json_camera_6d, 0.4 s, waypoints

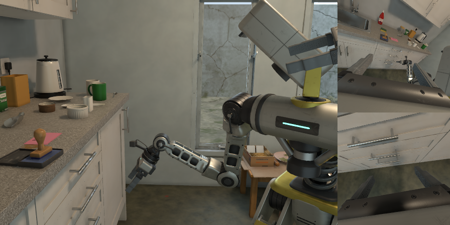R -153 278 1217, -60 78 15, -4 -22 97, 110. L 250 -109 606, -85 21 48, 36 -43 83, 110. Camera 613, 1 -97 -22
{"right": {"position": [-0.153, 0.278, 1.217], "rotation": [-0.798, -0.579, -0.166, -0.042, -0.222, 0.974], "gripper": 0.110}, "left": {"position": [0.250, -0.109, 0.606], "rotation": [-0.383, -0.877, -0.291, 0.363, -0.433, 0.825], "gripper": 0.110}}

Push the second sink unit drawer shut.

{"right": {"position": [-0.148, 0.277, 1.216], "rotation": [-0.807, -0.568, -0.163, -0.042, -0.220, 0.975], "gripper": 0.110}, "left": {"position": [0.249, -0.109, 0.606], "rotation": [-0.384, -0.877, -0.291, 0.363, -0.433, 0.825], "gripper": 0.110}}
